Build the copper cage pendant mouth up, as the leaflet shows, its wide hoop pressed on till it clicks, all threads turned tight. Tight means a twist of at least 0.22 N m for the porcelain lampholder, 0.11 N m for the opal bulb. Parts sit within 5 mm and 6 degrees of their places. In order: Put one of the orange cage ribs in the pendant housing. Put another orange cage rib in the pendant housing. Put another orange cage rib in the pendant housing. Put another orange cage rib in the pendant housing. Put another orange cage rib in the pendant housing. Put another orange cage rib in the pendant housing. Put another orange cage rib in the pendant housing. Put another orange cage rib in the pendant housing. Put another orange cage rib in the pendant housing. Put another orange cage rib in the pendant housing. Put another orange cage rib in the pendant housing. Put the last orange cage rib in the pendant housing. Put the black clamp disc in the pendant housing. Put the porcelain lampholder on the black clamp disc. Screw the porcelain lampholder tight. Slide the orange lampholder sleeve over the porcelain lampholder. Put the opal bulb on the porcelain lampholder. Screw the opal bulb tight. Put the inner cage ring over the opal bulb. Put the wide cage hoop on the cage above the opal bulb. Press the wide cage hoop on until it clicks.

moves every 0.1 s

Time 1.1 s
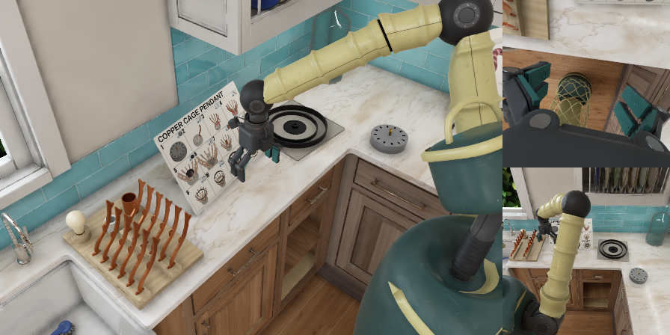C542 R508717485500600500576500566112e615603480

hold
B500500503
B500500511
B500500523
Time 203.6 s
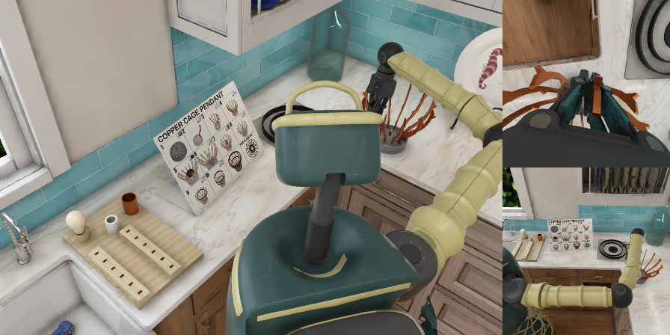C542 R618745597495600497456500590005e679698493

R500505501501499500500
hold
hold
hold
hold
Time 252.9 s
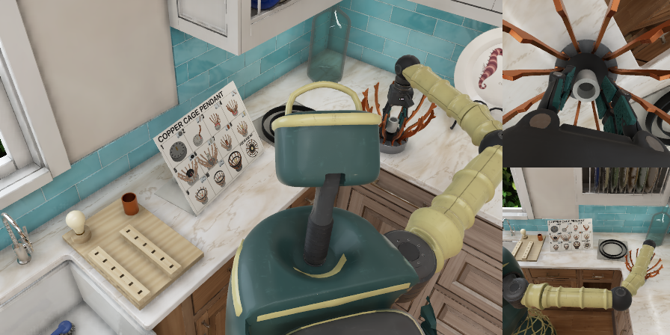C542 R642762609500600500400500509048e679705494

R499498499
R499499499501500500460
R499500499500500500490
R499500500500501500490
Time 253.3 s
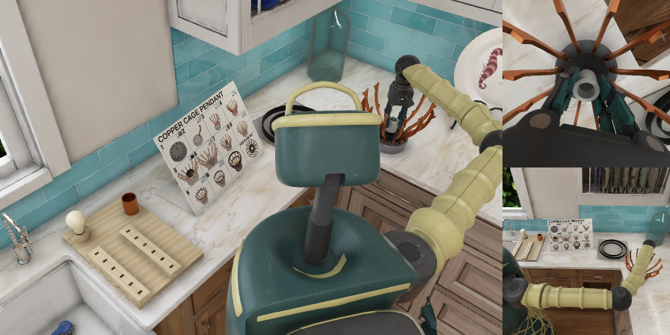C542 R642762609500600500400500509036e680704494

R499500500500507500490
R499500500500517500500
R499500499500530500500
R499500499500543500500e500501501
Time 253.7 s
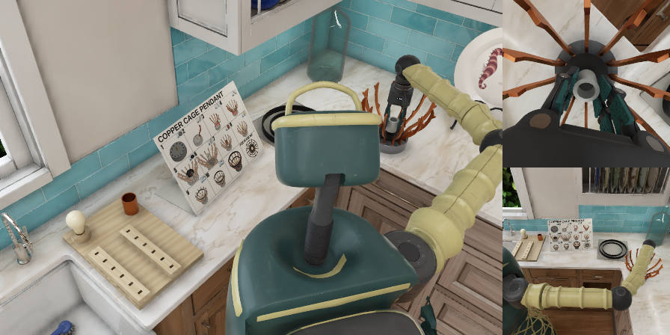C542 R642762609500600500409500541036e680704494

R499500499500550500500
R499500500500552500500e500501500
R499500500500552499500
R499500500500552499500e500500499
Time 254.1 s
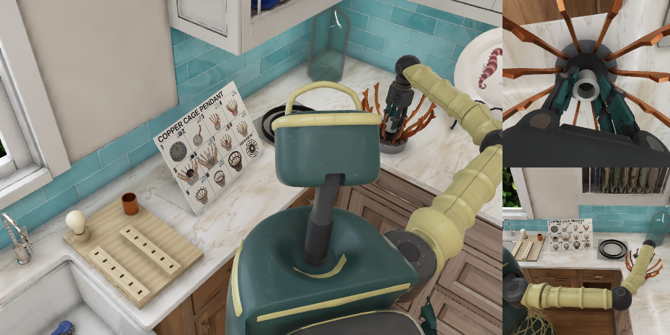C542 R642762609499600500464500593036e680704494

R499500500500552500500
R499500500500552500500e500500500
R499500500500552499500
R499500500500552500500e500499500
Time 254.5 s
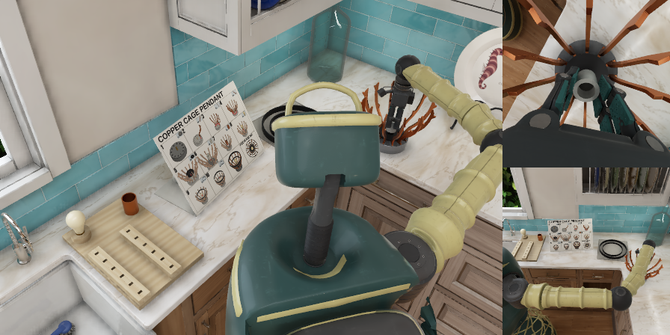C542 R642762609500600500540500592036e680703494

R499500500500552500500
R499500500500552500500e499500502
R499500500500552500500
R499500500500552500500e500500500
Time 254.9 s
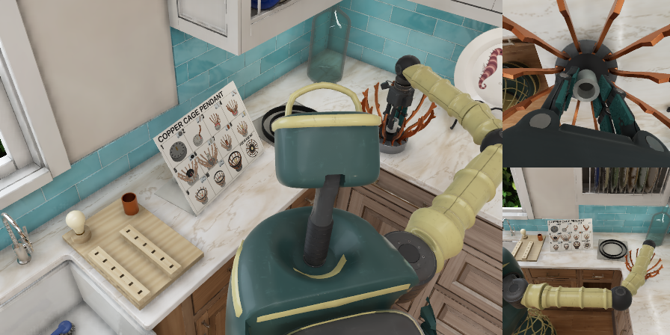C542 R642762609500600501593500537036e680703494

R499500500500552500500
R499500500500552500500e500501500
R499500500500553500500
R499500500500553500500e499499502
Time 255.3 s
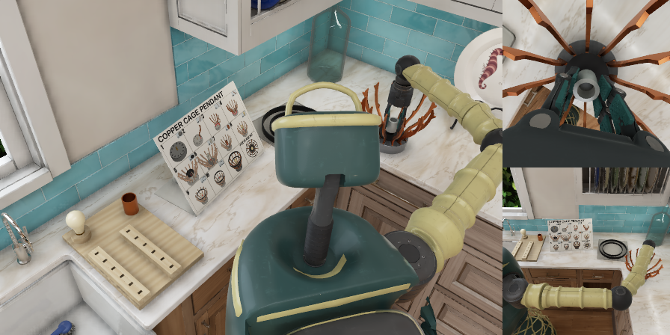C542 R642762609500600501592501460036e680703494

R499500500500552500500
R499500500500552500500e499501502
R499500500500552500500
R499500500500552500500
